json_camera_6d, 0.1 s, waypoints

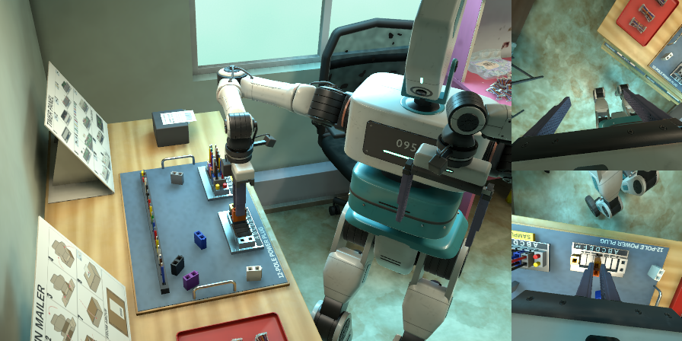R -45 102 1484, -2 82 57, 27 56 -79, 15. L 357 111 1099, -2 81 58, -86 -31 40, 128. Base. Camera 1035, 2 -81 -58
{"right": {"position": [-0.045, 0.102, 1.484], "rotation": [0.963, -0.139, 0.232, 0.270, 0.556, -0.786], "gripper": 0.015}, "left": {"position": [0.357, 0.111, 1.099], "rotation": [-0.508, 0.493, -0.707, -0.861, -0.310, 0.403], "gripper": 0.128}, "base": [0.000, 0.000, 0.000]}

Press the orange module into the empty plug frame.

{"right": {"position": [-0.044, 0.105, 1.488], "rotation": [0.962, -0.142, 0.234, 0.273, 0.556, -0.785], "gripper": 0.000}, "left": {"position": [0.357, 0.111, 1.099], "rotation": [-0.508, 0.492, -0.707, -0.861, -0.310, 0.403], "gripper": 0.128}, "base": [0.000, 0.000, 0.000]}
